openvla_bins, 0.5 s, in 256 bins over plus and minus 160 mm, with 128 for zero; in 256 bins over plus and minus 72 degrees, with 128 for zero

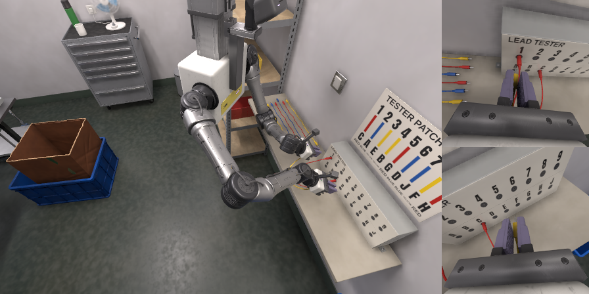R 485 183 915, 88 41 24, -19 76 -62, 11. L 476 25 1038, 89 22 39, 9 77 -64, 11. Base. Camera 1004, -3 -64 -77

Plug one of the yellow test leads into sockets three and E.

182 149 160 127 105 100 0 135 142 114 128 122 121 0 128 128 128
